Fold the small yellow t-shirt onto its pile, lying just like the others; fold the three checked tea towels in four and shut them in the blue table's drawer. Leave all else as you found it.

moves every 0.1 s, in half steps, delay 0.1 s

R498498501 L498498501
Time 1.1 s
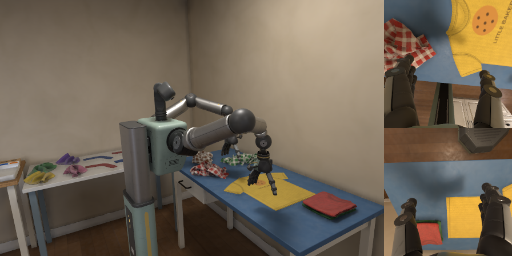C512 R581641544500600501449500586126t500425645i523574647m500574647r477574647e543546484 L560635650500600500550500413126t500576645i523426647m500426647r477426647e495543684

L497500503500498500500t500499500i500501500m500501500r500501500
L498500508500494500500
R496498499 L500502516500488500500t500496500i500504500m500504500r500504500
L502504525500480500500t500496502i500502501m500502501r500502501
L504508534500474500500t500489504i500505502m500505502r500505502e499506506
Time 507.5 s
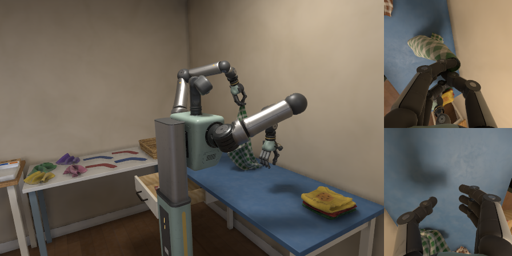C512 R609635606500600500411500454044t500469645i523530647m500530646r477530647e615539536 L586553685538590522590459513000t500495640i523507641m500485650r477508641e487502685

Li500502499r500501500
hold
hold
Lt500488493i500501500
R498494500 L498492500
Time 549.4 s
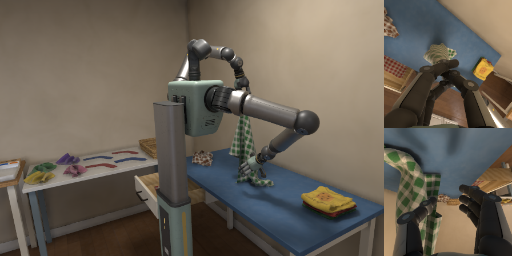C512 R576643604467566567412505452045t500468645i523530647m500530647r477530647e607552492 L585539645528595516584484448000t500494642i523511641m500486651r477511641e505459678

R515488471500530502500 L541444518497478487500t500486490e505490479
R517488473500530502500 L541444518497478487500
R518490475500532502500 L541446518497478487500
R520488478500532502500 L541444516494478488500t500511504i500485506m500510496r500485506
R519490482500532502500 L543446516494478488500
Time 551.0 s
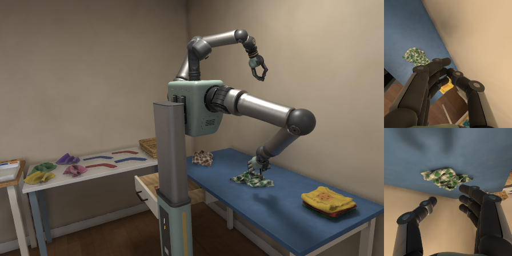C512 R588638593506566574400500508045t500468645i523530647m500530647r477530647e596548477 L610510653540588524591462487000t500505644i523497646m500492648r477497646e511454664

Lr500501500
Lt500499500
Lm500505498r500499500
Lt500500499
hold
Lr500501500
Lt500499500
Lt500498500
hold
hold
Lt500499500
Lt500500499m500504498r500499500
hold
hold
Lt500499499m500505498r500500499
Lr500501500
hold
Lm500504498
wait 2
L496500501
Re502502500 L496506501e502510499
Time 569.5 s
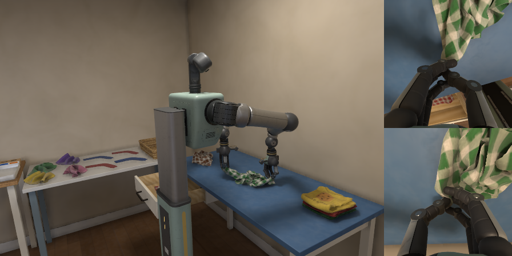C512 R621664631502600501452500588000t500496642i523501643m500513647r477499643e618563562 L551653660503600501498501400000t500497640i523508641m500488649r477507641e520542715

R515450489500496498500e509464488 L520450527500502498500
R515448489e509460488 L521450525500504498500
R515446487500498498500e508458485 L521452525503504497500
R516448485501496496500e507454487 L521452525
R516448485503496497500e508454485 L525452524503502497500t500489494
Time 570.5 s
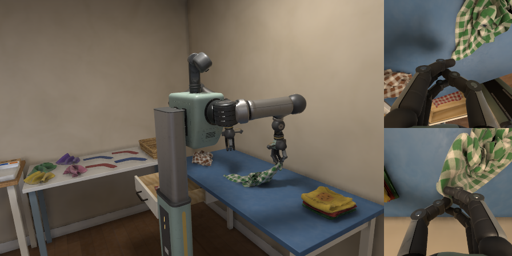C512 R632636624508600504446501584000t500496642i523501643m500513647r477499642e622538552 L564628675509600505494505400000t500498641i523502644m500489649r477502644e509525717

R506482493 Lt500504502i500496502m500509497
L500498500t500506502i500497501m500506497r500497501
Lr500498501
hold
Lt500503501m500506498
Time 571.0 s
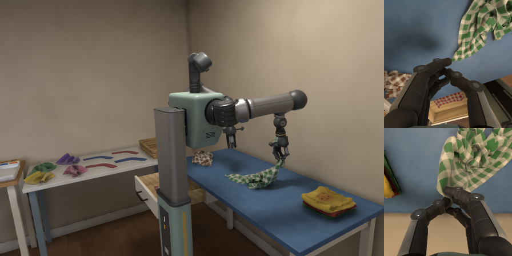C512 R633634624508600505446500584000t500496642i523501643m500513647r477499642e622536551 L565626677509599505494506400000t500503642i523498646m500490649r477498646e509524717

R497498497
Lm500505498
hold
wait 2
L499498498500496500500
L497498497500492500500m500504498
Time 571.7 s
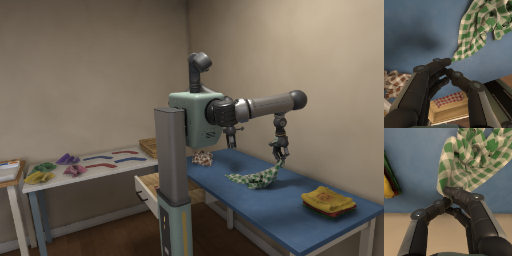C512 R633634624508600505446500584000t500496642i523501643m500513647r477499642e622536551 L565626676509599505495506400000t500504642i523497646m500491649r477497646e509524717

L497498497498486500500t500503500i500498500m500502498r500498500
L497500497498478500500t500506502i500497501m500500499r500497501
L498502500498472500500t500511502i500492501m500496499r500492501
L499502498498468500500t500507502i500495501m500498500r500495501
L497504497498466500500t500507501i500493500m500495500r500493500
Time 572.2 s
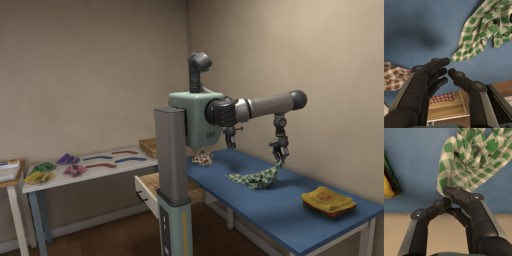C512 R633634624508600505446500584000t500496642i523501643m500513647r477499642e622536551 L565627676508600505516504401005t500512644i523492647m500489648r477492647e509525717

L495506497498466500500t500503500i500497500m500498499r500497500
L495506497498466500500t500505500i500494500m500495499r500494500
L497506495498466500500t500502500i500497500m500498499r500497500
R499498498 L497508495498468500500t500505500i500495500m500496500r500495500
L495510495498468500500t500502500i500497500m500498500r500497500
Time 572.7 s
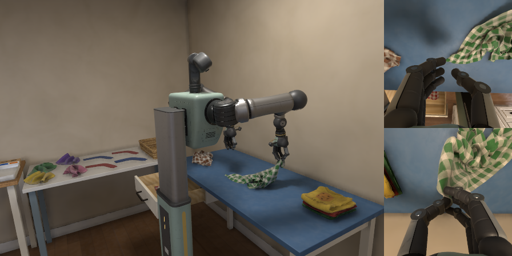C512 R633634623508600505446500584000t500496642i523501643m500513647r477499642e622536551 L564629676507600505546502411014t500516644i523486647m500485647r477486647e510528717

L495512495498466500500t500504500i500495500m500496500r500495500e509508498
L497512495496466499500t500502501i500497500m500498500r500498500e507506497
L497512497496468499500t500504501i500496500m500496500r500496500
L495512497498468501500t500502501i500498500m500498500r500498500
L495514497498466501500t500504500i500496500m500496500r500496500
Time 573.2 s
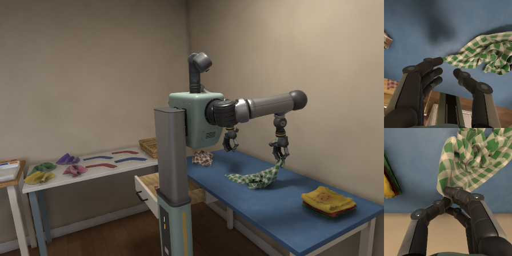C512 R633634623508600505446500584000t500496642i523501643m500513647r477499642e622536551 L563633675505600504573500432023t500521645i523481647m500480647r477481647e511530717

L495516495498466500500t500501500i500499500m500499500r500499500
L497516495498466500500t500504500i500496500m500496500r500496500
L495516495498466500500t500501500i500499500m500499500r500499500
L495516495498468500500t500505500i500496500m500496500r500496500
L495516495498468500500t500501500i500499500m500499500r500499500
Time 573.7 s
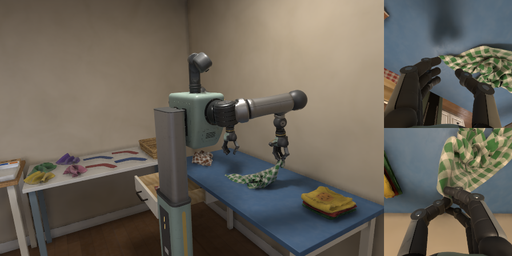C512 R633634623508600505446500584000t500496642i523501643m500513647r477499642e622536551 L563637674504600504589498455029t500524645i523477647m500477647r477478647e512534718

L497518495498466500500t500504500i500496500m500496500r500496500
L497518495498466500500t500501500i500499500m500499500r500499500
L495518495498468500500t500504500i500496500m500496500r500496500
L495518495498468500500t500501500i500499500m500499500r500499500
L495518495498466500500t500504500i500496500m500496500r500496500e501512502
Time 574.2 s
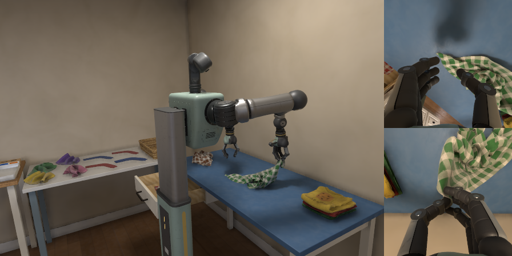C512 R633634623508600505446500584000t500496642i523501643m500513647r477499642e622536551 L562642673503600503599498485037t500528645i523474647m500473647r477474647e513539718

L495520495498466500500t500505500i500495500m500496500r500495500e507512497
L495520495498468500500i500496500
L496522493498466500500
L496524493498466500500
L496528493500466500500
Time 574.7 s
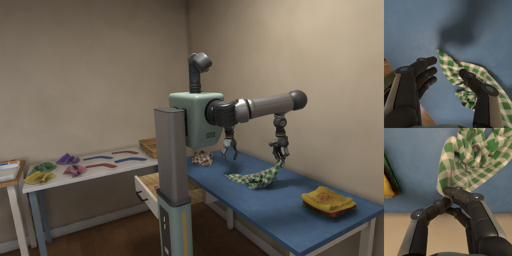C512 R633634623508600505446500584000t500496642i523501643m500513647r477499642e622536551 L561649672502600501598497517045t500532645i523470647m500470647r477469647e514544718

L496532493500468502500
L496534493500468502500
L496534493500468500500
L494536492498466500500
L496538493498466500500
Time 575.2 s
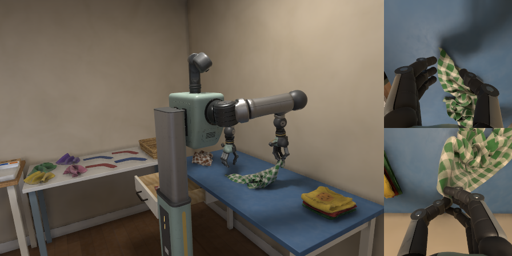C512 R633634623508600505446500584000t500496642i523501643m500513647r477499642e622536551 L560659670501600501587499550045t500532645i523469647m500470647r477469647e516551717

L496538493500468502500
L496536493500470502500
L496530493500474500500
L495520495500482500500
L497512495500490500500
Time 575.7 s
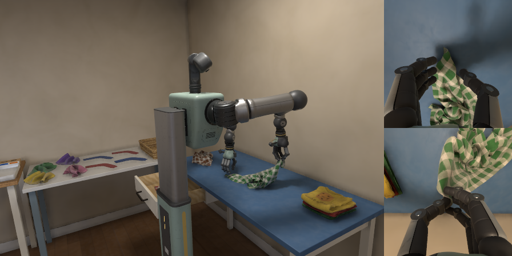C512 R633634623508600505446500584000t500496642i523501643m500513647r477499642e622536551 L560667669500600500574500567045t500532645i523469647m500470647r477469647e517558716

hold
hold
L498498500
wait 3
L499502498e504496499
L499508498
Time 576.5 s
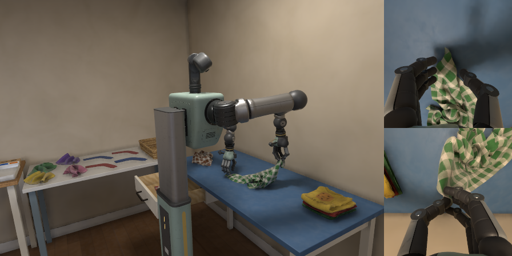C512 R633634623508600505446500584000t500496642i523501643m500513647r477499642e622536551 L560668669500600500573500569045t500532645i523469647m500470647r477469647e517559715

L499518498
L497526495500498500500
L497528493
L499528496
L499520498
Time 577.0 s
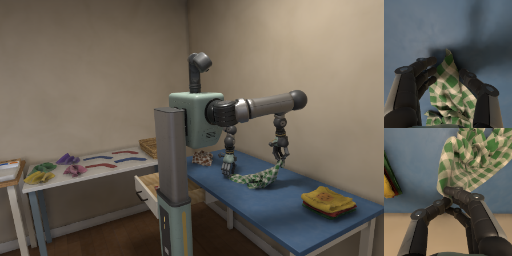C512 R633634623508600505446500584000t500496642i523501643m500513647r477499642e622536551 L560675668499600500572500569045t500532645i523469647m500470647r477469647e518563714

L499510496
L499504498
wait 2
Lt500498500i500502500m500502500r500501501
Lt500497499r500501500
Lt500493498i500504499m500504499r500503500
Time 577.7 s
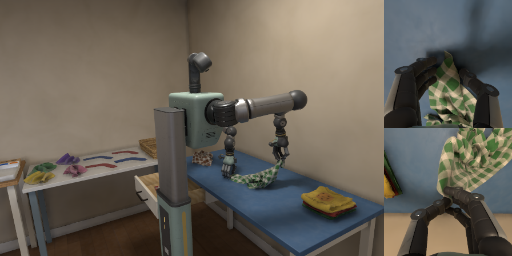C512 R633634623508600505446500584000t500496642i523501643m500513647r477499642e622536551 L560676668500600500572500569044t500532645i523470647m500470647r477470646e518564714

Lt500489497i500506498m500506498r500505499
Lt500489497i500506498m500506498r500506499
Lt500485496i500508498m500508498r500509499
Lt500486496i500508499m500509499r500510499
Lt500486496i500509499m500509499r500510499
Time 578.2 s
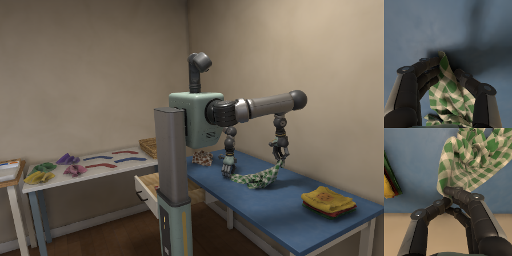C512 R633634623508600505446500584000t500496642i523501643m500513647r477499642e622536551 L560677668500600500572500569022t500518641i523478645m500478645r477476645e518564714

Lt500490497i500508499m500508499r500509499
Lt500494499
Lt500498501i500504500m500504500r500504500
Lt500501502i500502501m500502501
Lt500500502i500502501m500503501r500502501
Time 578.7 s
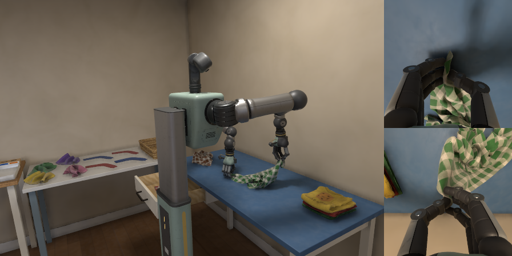C512 R633634623508600505446500584000t500496642i523501643m500513647r477499642e622536551 L560677668500600500572500569003t500507639i523487644m500487644r477487644e519564714

Lt500499500i500502500m500503500r500502500
Lt500496499i500504499m500504499r500504500
Lt500493497i500505499m500506498r500505499
Lt500491497i500506499m500508498r500506499
Lt500488494i500507498m500510497r500507498
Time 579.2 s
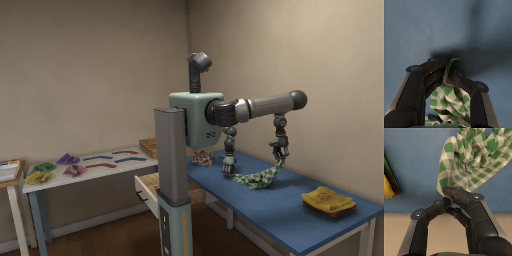C512 R633634623508600505446500584000t500496642i523501643m500513647r477499642e622536551 L560677668500600500572500569001t500507640i523492644m500488645r477491644e519564714

Lt500487494i500506498m500511496r500506498
Lt500486493i500506498m500512496r500505498
Li500506498
Lr500504499
Lm500513496
Lt500486493r500504499
Li500507497r500504498
Lm500514495
L500494500500502498500r500504498
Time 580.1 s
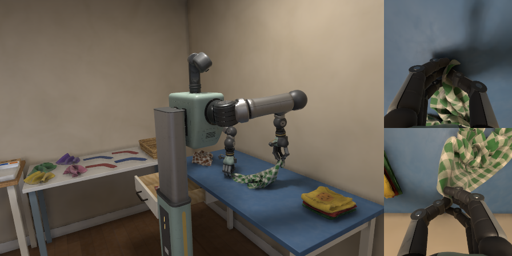C512 R633634623508600505446500584000t500496642i523501643m500513647r477499642e622536551 L560676668500600500572500569000t500505641i523494644m500487646r477495643e519564714

R499496498 L500484500
R501490496 L503468503500504498500
R503486497 L507452506500508498500t500485492
R503484495 L510440509500510498500
R505482495500498500500 L514434509502510499500r500504498e501456506
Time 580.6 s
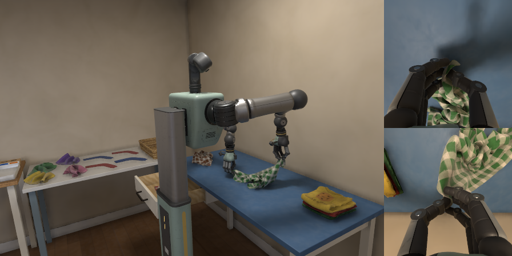C512 R634632623508600505446500584000t500496642i523501643m500513647r477499642e622535550 L561667669502600500576499565000t500505641i523494644m500487647r477496643e517558716

R506480493 L516432512502510499500i500507497e503452503
R508478492 L516430512502510499500
R506476491500500498500e499484498 L515432514502510499500
R508474492e497474497 L515434514500510498500
R509472490e495470497 L517434514500510498500
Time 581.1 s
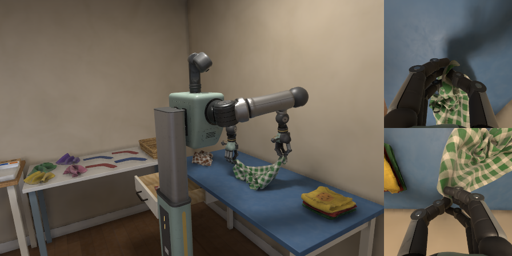C512 R636626621509599505445501584000t500496642i523501643m500513647r477499642e621531548 L566649673503600502582496558000t500505641i523494644m500487647r477496643e515545717

R509474490500498500500e495476495 L517436514502510499500
R511470490 L519434517503510497500
R511470488500498498500 L521436517503510495500r500505498
R511466486501496496500 L520438519505510495500e497448493
R512464484503496495500 L522438520505510497500e500440490
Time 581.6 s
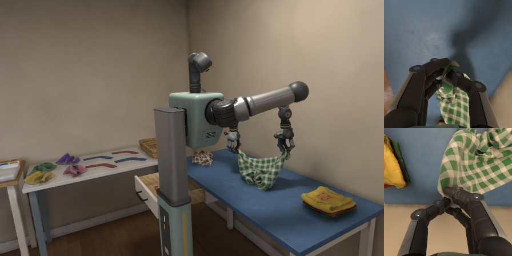C512 R639619619510599506444501583000t500496642i523501643m500513647r477499642e620525545 L572632678507600504587492549000t500505641i523494644m500487647r477496643e513534717

R512462482503496495500 L524438520505510497500m500515494e495454495
R515460481501496496500 L526440522503510495500e494454492
R517456481501496496500e491468486 L527438525503510495500e495444486
R514456483501498496500e487460487 L525440524505510495500e495454486
R514454483501498496500e487466485 L526438522505510495500e494466490
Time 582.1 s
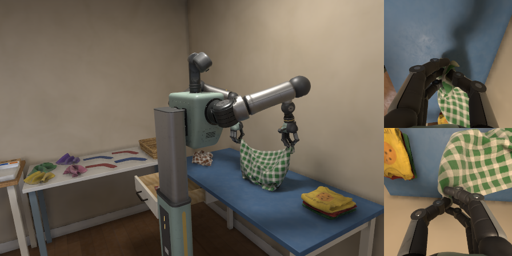C512 R644608614514599508441502581000t500496642i523501643m500513647r477499642e618517538 L579616685512599507590486541001t500505641i523494644m500487647r477496643e511520715

R515454481501496496500e492478482 L526438522503510495500
R515454479501496496500e492482480 L526438520505510495500i500507497
R515456479503496497500e492482480 L526440519505510495500e501454480
R515454481503498495500 L526438519505510495500e501454478
R513452478501498494500 L526436519505508495500e500464482
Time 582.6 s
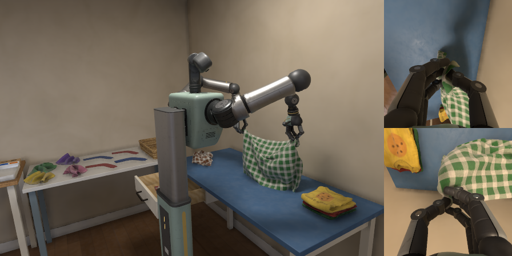C512 R649596609518598511439502579000t500496642i523501643m500513647r477499642e616511532 L587599691517598510593481531001t500505641i523494644m500487647r477496643e509510711

R513450480501496496500 L525438518505508495500e504474484
R515446481501498496500e485472486 L526438520505508495500e504474484
R515446481501498494500e478464487 L526440520505508495500
R513448480501496494500e481470485 L526440519505506497500
R511452480e487480487 L523444516503506497500
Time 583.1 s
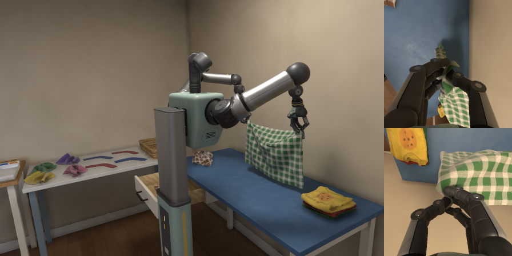C512 R653582604522597513436504577000t500496642i523501643m500513647r477499642e611504526 L595583696521597513594476524001t500505641i523495644m500487647r477496643e509502707

R510458482501498496500t500515491m500483494 L520452513503506497500e505474481
R507470487 L514468509503504497500e503476480
R504480493 L507478506503502497500e504482484
R501490496r500498499 L501490502e504492493
Rt500515491i500497499
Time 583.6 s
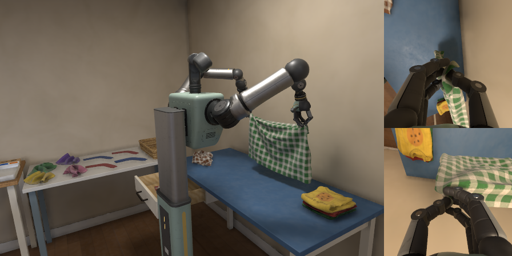C512 R656575601523596514436505576000t500497641i523500642m500513647r477498642e609501524 L599575698524596514594473520001t500505641i523495644m500487647r477496643e508497703

hold
hold
L496498499
Rm500482493
L494498499
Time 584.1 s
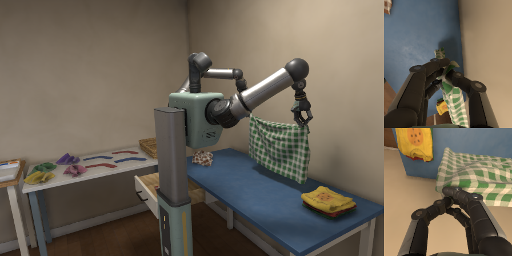C512 R656575601523596513436505576000t500498641i523499642m500513647r477498642e609501524 L599575699524596514594473520001t500505641i523495644m500487647r477496643e508497703

L494498499
hold
hold
hold
L496498499
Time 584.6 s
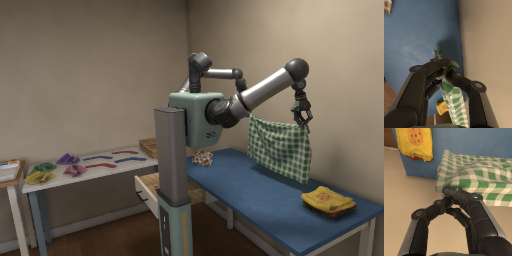C512 R656575601523596513436505576000t500498641i523499642m500513647r477498642e609501524 L598575699524596514594473520001t500505641i523495644m500487647r477496643e508497704

hold
hold
hold
hold
hold
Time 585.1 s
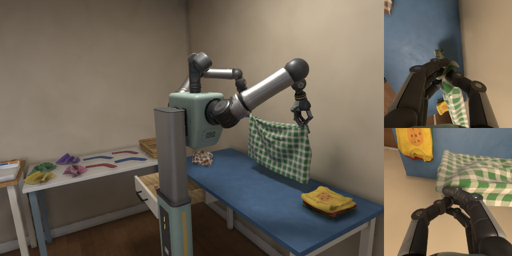C512 R656575601523596513436505576000t500498641i523499642m500513647r477498642e609501524 L598575699524596514594473520001t500505641i523495644m500487647r477496643e508497704

hold
hold
hold
hold
hold
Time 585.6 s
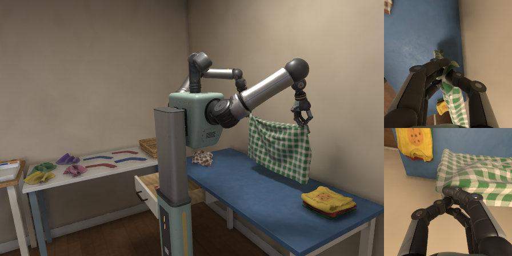C512 R656575601523596513436505576000t500498641i523499642m500513647r477498642e609501524 L598575699524596514594473520001t500505641i523495644m500487647r477496643e508497704

hold
hold
hold
hold
hold
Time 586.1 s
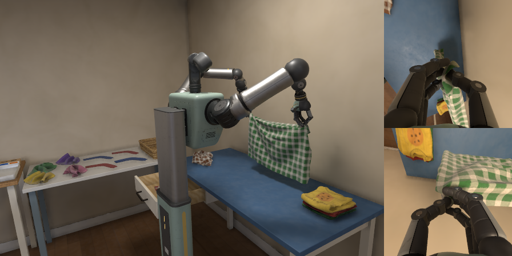C512 R656575601523596513436505576000t500498641i523499642m500513647r477498642e609501524 L598575699524596514594473520001t500505641i523495644m500487647r477496643e508497704

hold
hold
hold
hold
hold
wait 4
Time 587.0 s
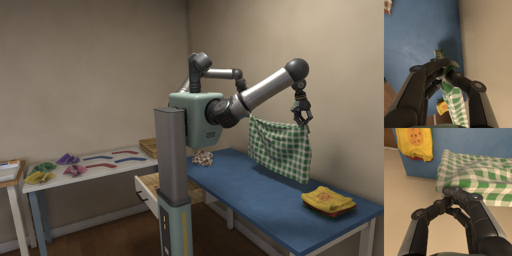C512 R656575601523596513436505576000t500498641i523499642m500513647r477498642e609501524 L598575699524596514594473520001t500505641i523495644m500487647r477496643e508497704

hold
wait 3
R496498499502502500500
R498498500502506500500 L498498501498496500500
R498498500504512501500 L498498501496490499500
R500500500503516503500 L498500501496484499500
